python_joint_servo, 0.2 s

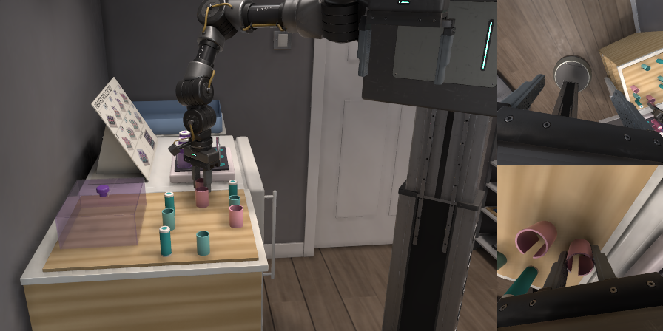R joints 76 95 -129 104 -37 -10 106, 199 -614 39, 0 0 -100, -22 -98 0, 38. L joints 145 -5 -125 97 -41 50 -163, 457 -6 480, 0 0 -100, 0 -100 0, 110. Torso joints 893. Base. Camera 1235 196 622, -79 -49 -37, -53 85 0
right.servo_j([1.325, 1.650, -2.258, 1.813, -0.645, -0.173, 1.856])
right.gripper.move(0.038)
left.servo_j([2.536, -0.088, -2.183, 1.693, -0.721, 0.873, -2.847])
left.gripper.move(0.110)
torso.move(0.893)
base.move(0.000, 0.000, 0.000)

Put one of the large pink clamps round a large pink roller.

right.servo_j([1.347, 1.705, -2.193, 1.855, -0.737, -0.180, 1.848])
right.gripper.move(0.000)
left.servo_j([2.539, -0.087, -2.181, 1.696, -0.721, 0.872, -2.845])
